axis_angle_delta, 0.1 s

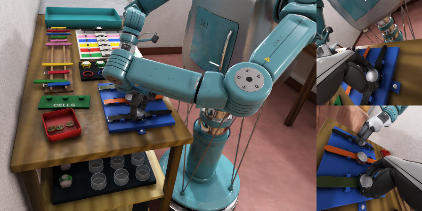R 398 -120 837, -1 0 -100, 74 67 0, 38, tips 14 21 124, 24 73 125, 6 74 125. L 436 56 836, 0 -1 -100, 74 67 0, 37, tips 15 -21 124, 24 -74 125, 6 -73 125. Base. Camera 735 593 1297, -47 -67 -57, -86 51 11

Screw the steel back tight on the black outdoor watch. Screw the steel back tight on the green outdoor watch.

right position: 0.1 0.0 0.0; rotation: -0.04 -0.09 -1.00 5.0; gripper: 3.9; thumb: 0.1 -0.1 0.0; index: 0.0 0.1 0.0; middle: 0.0 0.1 0.0
left position: 0.0 0.0 0.0; rotation: 0.09 -0.04 -1.00 5.0; gripper: 3.9; thumb: 0.0 0.1 0.0; index: 0.0 -0.1 0.0; middle: 0.0 -0.1 0.0
base: 0.0 0.0 0.0
